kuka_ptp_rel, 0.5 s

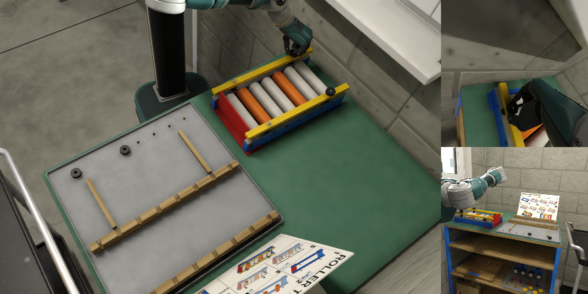R joints 109 -2 -109 99 73 -44 60, 434 259 109, 0 1 -100, 59 81 0, 12, tips 12 29 124, 15 67 126, 7 45 62, -10 42 56, -22 41 51. Torso joints 631. Base. Camera 1144 -377 1013, -45 25 -86, 41 91 5

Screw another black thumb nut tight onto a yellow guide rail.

PTP_REL {A1 -3.19, A2 2.55, A3 1.67, A4 -3.94, A5 15.31, A6 6.22, A7 -32.34}
GRIP(19.7)
SET_thumb({thumb_x -1.3, thumb_y -7.7, thumb_z 0.6})
SET_index({index_x -0.3, index_y 8.0, index_z 0.9})
